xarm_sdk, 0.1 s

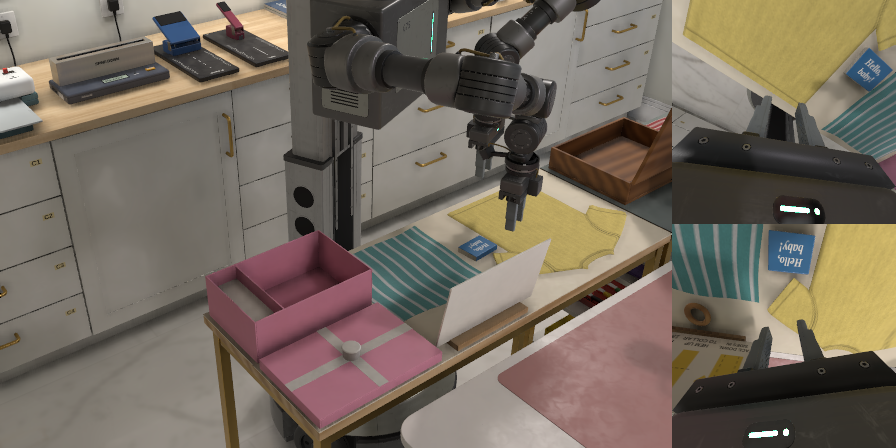R 447 -153 126, 0 0 -100, 1 100 0, 36. L 303 39 124, 0 0 -100, -1 -100 0, 34. Base. Camera 859 -1616 1053, -43 73 -54, 87 50 -1
right.set_servo_cartesian([446.8, -152.6, 126.3, -179.8, -0.1, 179.5])
right.set_gripper_position(278)
left.set_servo_cartesian([302.9, 39.5, 123.8, -179.8, -0.1, -0.5])
left.set_gripper_position(265)
base.move(0.0, 0.0, 0.0)

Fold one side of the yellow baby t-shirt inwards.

right.set_servo_cartesian([449.6, -150.3, 104.7, -179.9, -0.3, 169.5])
left.set_servo_cartesian([288.0, 23.1, 104.2, -180.0, -0.1, -10.5])
base.move(0.1, 0.0, 0.0)
